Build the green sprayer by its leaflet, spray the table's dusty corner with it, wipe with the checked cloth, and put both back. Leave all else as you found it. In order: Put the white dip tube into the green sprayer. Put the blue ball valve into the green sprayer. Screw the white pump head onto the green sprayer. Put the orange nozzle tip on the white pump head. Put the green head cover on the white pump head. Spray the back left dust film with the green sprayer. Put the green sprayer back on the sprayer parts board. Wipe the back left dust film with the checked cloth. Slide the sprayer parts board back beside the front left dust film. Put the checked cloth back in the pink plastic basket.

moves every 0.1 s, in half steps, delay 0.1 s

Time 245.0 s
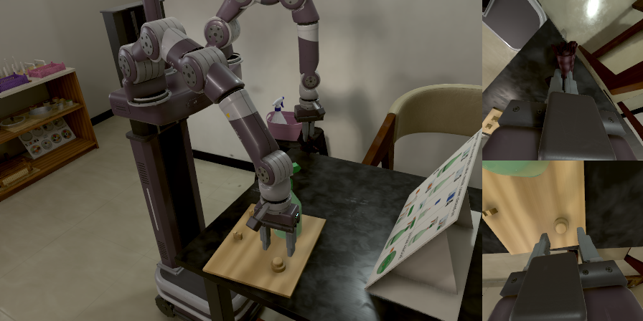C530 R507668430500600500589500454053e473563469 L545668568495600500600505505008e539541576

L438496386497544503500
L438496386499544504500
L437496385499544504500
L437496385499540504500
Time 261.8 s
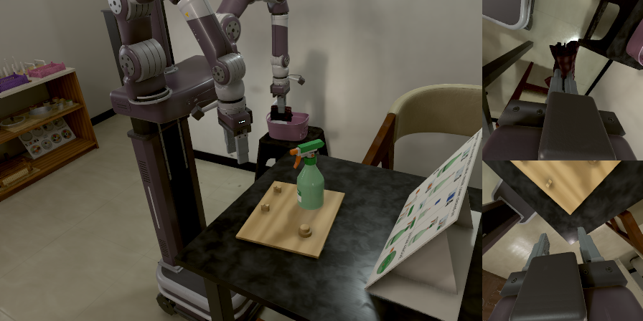C530 R487625475500600500543500410056e455511502 L531673656499600500542500591008e528546652

B484543500
B482550500
B479556500
B477561500
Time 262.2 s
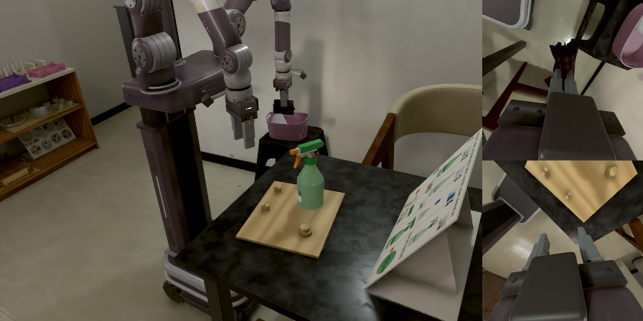C530 R492624495500600500543500410056e459511520 L537673676499600500541500591008e533546669

B476564500
B476566500
B476566501
B476565501
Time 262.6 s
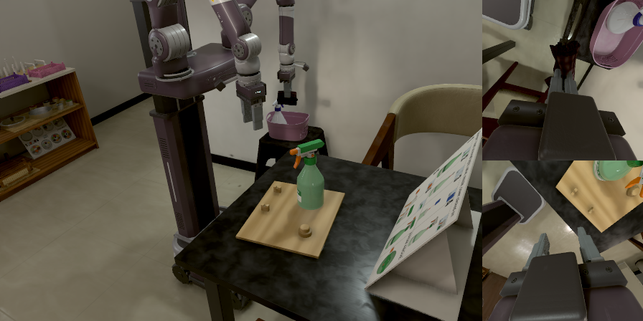C530 R499624524500600500543500410056e466511547 L544673705499600500541501591008e540546697

B477563500
B479559500
B480553500
B482547500
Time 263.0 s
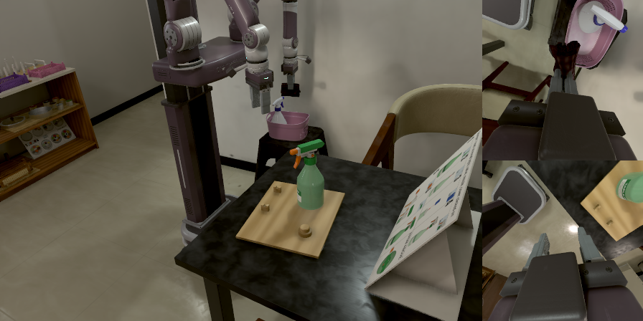C530 R507624551500600500543500410056e473511575 L551673732499600500541501591008e547546724

B485539500
B489531500
B492522500
B496512500
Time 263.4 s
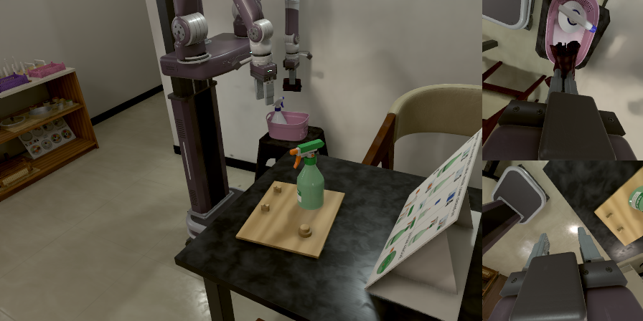C530 R511624567500600500543500410056e478512592 L555673748499600500541501591008e551546742

hold
R497500494
hold
hold
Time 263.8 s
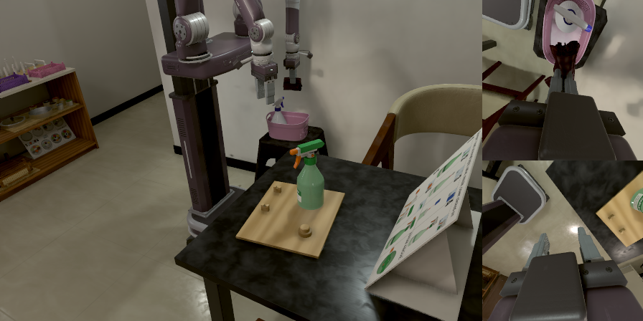C530 R511624568500600500543500410056e479512595 L555673749499600500541500591008e552546745

hold
hold
hold
hold
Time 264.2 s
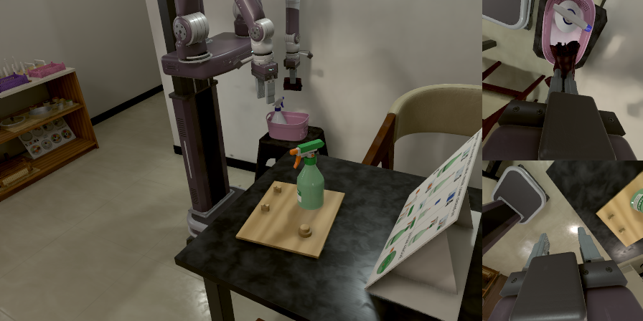C530 R511624569500600500543500410056e479511596 L555673750499600500541501591008e552546745

L494542494501498499500
L493588493
L494612494
L499610499
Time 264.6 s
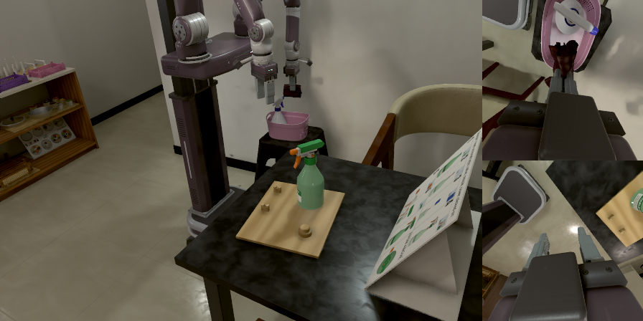C530 R511624568500600500543500410056e479511596 L554685749499600500541500591008e553555746

L499608499
L497608497
L496610499
L497608500
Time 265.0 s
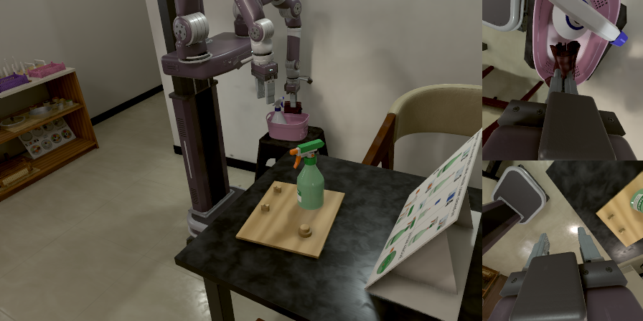C530 R511624569500600500543500410056e479511596 L554709749499600500541501591008e554579747

L500610500
L500606500
L499594499e461600465
L497580500e451592455
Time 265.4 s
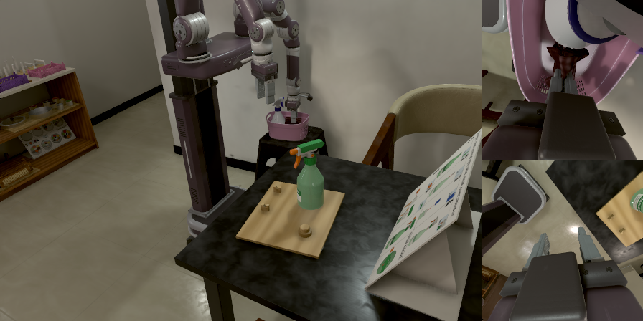C530 R511624569500600500543500410056e479511596 L554732748499600499541501591008e550603744

L499568501
L500556500
L500534500
hold
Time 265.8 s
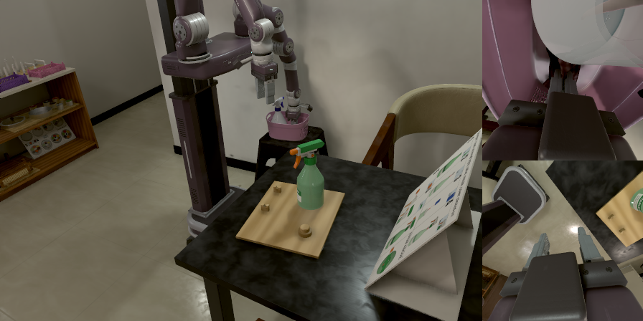C530 R511624569500600500543500410056e479511596 L554746748499600500541501591008e542620736

hold
hold
hold
hold
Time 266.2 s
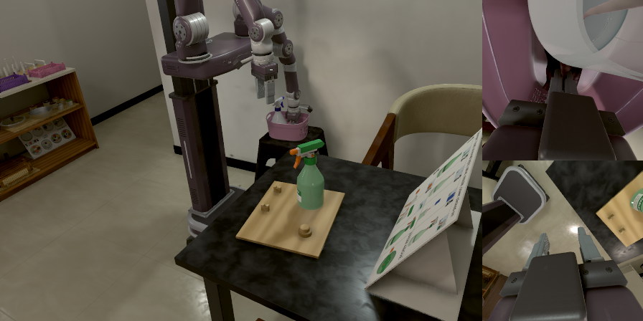C530 R511624569500600500543500410056e479511596 L554747749500600500541500591008e541622735

hold
L501500499
hold
hold
